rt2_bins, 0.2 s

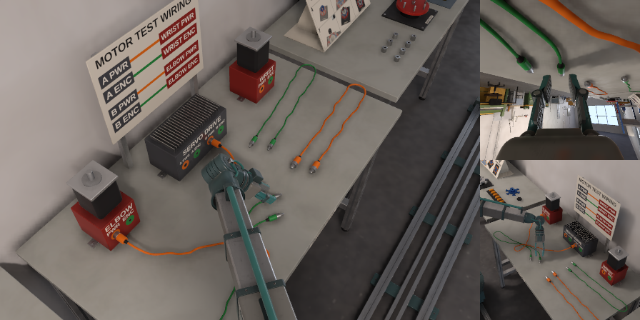R 501 -564 45, -33 -53 -78, 85 -53 0, 32. Base. Camera 111 112 1152, 37 -51 -77, -81 -58 0

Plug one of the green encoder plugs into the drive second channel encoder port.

0 126 125 119 128 128 128 170 128 128 128
